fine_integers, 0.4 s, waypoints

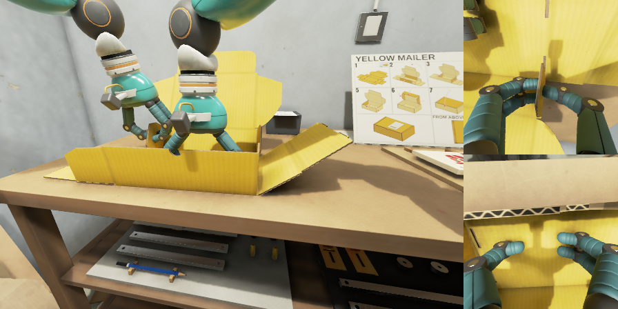R 477 120 2, 1 1 -100, -3 100 1, 46, tips 0 -32 129, 12 31 130, -12 31 130. L 559 261 45, 27 -12 -95, 0 99 -13, 0, tips 0 10 129, 12 -7 130, -12 -6 129. Base. Head 10 20. Camera 186 15 156, 93 16 -34, 17 -99 0
47660,11977,195,-417,31270,118,4613,0,-3210,12915,1152,3078,12996,-1151,3149,13023,55867,26085,4538,-291,28603,-1819,0,0,953,12942,1152,-689,13044,-1151,-633,12945,0,0,0,1728,3488

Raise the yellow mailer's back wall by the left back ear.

47617,11647,850,-399,31315,-108,5959,0,-3517,13212,1152,4425,13495,-1151,3848,13422,53524,25853,2369,-167,27785,-1870,0,0,139,12471,1152,-91,12661,-1152,-86,12682,-6,-2,2,1722,3489
